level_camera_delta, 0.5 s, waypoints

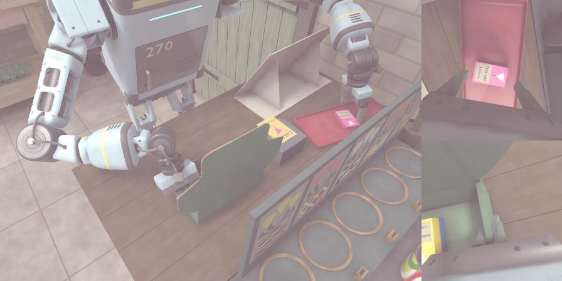R -70 716 419, 27 88 -38, -82 0 -58, 9. L 514 668 790, 21 98 4, 17 0 -98, 102. Base. Camera 736, 0 73 69, 100 0 0

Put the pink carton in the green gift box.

R500500500499500500491 L502548502500500500500
